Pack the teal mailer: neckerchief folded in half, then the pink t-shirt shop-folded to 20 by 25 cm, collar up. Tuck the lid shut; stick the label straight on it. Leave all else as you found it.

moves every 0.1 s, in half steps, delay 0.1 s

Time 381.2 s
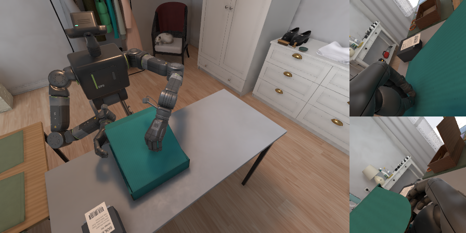C545 R423663360573513433434490426047t515515624i521578625m504577625r487579621l472580610e336691397 L472659358494599487545514588000t514458624i522449626m504450625r487449622l472448610e499626460

R462500531e475530541
R456498513e462514525
R449498486498502500500e445492503
R442496464e431476489
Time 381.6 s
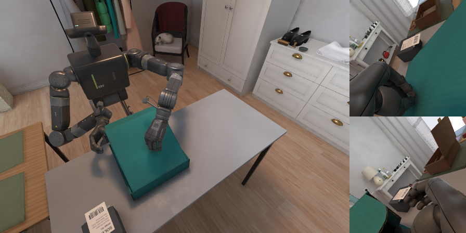C545 R415663363573513433433490426047t515515624i521578625m504577625r487579621l472580610e328694402 L472659358494599487545514588000t514458624i522449626m504450625r487449622l472448610e499626460

R449490459499498504500
R460484463499494510500
R476478469498494512500
R485478476498496512500
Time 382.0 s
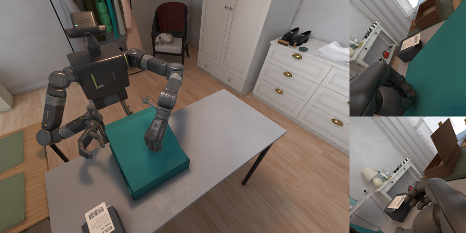C545 R407661355574516434436486424047t515515624i521578625m504577625r487579621l472580610e317687399 L472659357494599487545514588000t514458624i522449626m504450625r487449622l472448610e499626460

R492484487
Lt501497499i499504499
hold
hold
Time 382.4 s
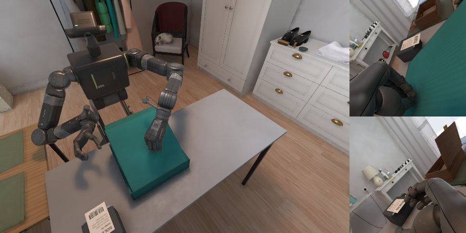C545 R406659353574519435437484424047t515515624i521578625m504577625r487579621l472580610e315686397 L472659357494599487545514588000t514458624i521449626m504450625r487449622l472448610e499626460

Li500503499
hold
R502498502
hold
R501498504
hold
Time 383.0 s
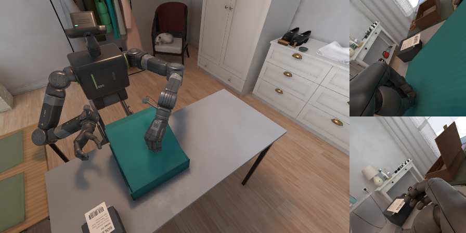C545 R406659353574519435437484424047t515515624i521578625m504577625r487579621l472580610e316686397 L472659357494599487545514588000t514458624i522449626m504450625r487449622l472448610e499626460

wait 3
L499500504
L499504506500498500500
L497508508
L497510510t501494498i499505498m501502499
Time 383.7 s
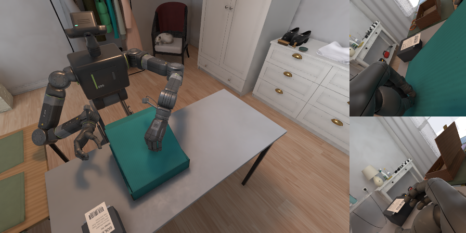C545 R406659353574519435437484424047t515515624i521578625m504577625r487579621l472580610e316686397 L472660358494599487544514588000t514457623i522449626m504450625r487449622l472448610e499627460

L495510509t502491497i499506498m501503499
L495510509
L495512509t501498499i500503499m500501500
L495510507t501499500i500502499
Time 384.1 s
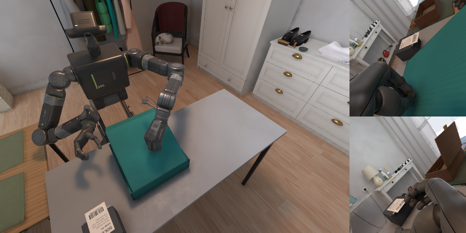C545 R406659353574519435437484424047t515515624i521578625m504577625r487579621l472580610e316686397 L471662359494599487544514589000t514456623i521449626m504450625r487449622l472448610e500628461

L495510507
L497510508t501495498i499505498m500502499
L497512508t502492496i499506497m500503498
L497508506
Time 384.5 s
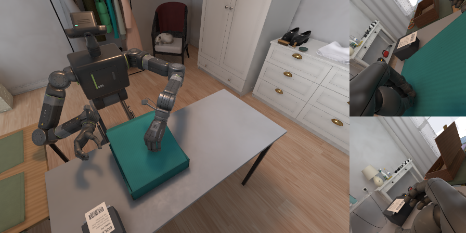C545 R406659353574519435437484424047t515515624i521578625m504577625r487579621l472580610e316686397 L471664360494599487544514588000t514456623i521449626m504450625r487449622l472448610e501629462

L497506506i500506498
L498502504t502492498
Li499506498
hold
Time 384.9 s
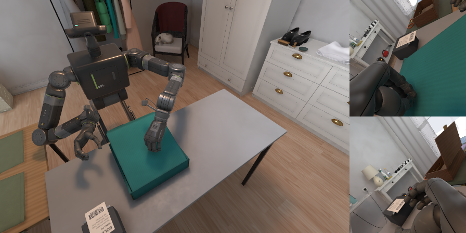C545 R406659353574519435437484424047t515515624i521578625m504577625r487579621l472580610e316686397 L470665361494599487544514589000t514456623i522449626m504450625r487449622l472448610e501629463

hold
R500496500i500501500m500502500r500501500l500501500 Lt502491497i499507497
R500492498498498504500t500494500i500507500m500507500r500506500l500506499
R501484496497496508500t500488500i500512500m500512500r500512500l501509499
R499478494499494510500t500484500i500516500m500516500r500516500l501512498e490476481
